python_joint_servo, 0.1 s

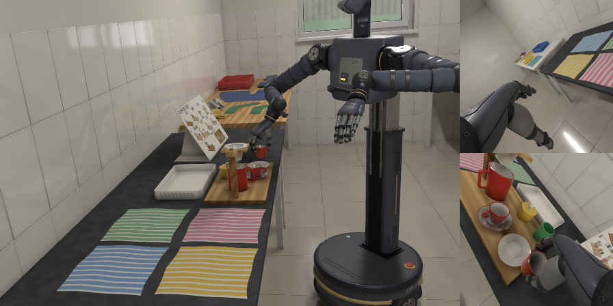R joints 23 58 -52 128 16 -81 78, 435 -253 89, 0 0 -100, 96 -28 0, 45, tips 15 17 124, 24 76 125, 6 78 125, -10 43 56, -22 42 51. L joints 74 72 -76 122 35 -78 78, 551 357 284, 24 10 -97, -88 -39 -26, 96, tips 15 12 123, 21 -104 125, 4 -106 126, -13 -106 122, -28 -104 102. Torso joints 765. Base. Camera 1585 1309 706, -50 -81 -31, -83 55 -8
right.servo_j([0.400, 1.007, -0.915, 2.232, 0.272, -1.410, 1.354])
right.gripper.move(0.045)
right.move_thumb(0.015, 0.017, 0.124)
right.move_index(0.024, 0.076, 0.125)
right.move_middle(0.006, 0.078, 0.125)
right.move_ring(-0.010, 0.043, 0.056)
right.move_little(-0.022, 0.042, 0.051)
left.servo_j([1.290, 1.250, -1.318, 2.122, 0.610, -1.359, 1.364])
left.gripper.move(0.096)
left.move_thumb(0.015, 0.012, 0.123)
left.move_index(0.021, -0.104, 0.125)
left.move_middle(0.004, -0.106, 0.126)
left.move_ring(-0.013, -0.106, 0.122)
left.move_little(-0.028, -0.104, 0.102)
torso.move(0.765)
base.move(0.000, 0.000, 0.000)

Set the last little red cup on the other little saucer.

right.servo_j([0.415, 0.916, -0.910, 2.209, 0.230, -1.566, 1.451])
right.gripper.move(0.030)
right.move_thumb(0.016, 0.031, 0.122)
right.move_index(0.023, 0.069, 0.124)
right.move_middle(0.006, 0.072, 0.124)
right.move_ring(-0.010, 0.044, 0.056)
right.move_little(-0.021, 0.041, 0.052)
left.servo_j([1.291, 1.251, -1.318, 2.122, 0.611, -1.359, 1.363])
left.move_index(0.021, -0.106, 0.125)
left.move_middle(0.004, -0.106, 0.125)
left.move_little(-0.028, -0.105, 0.102)
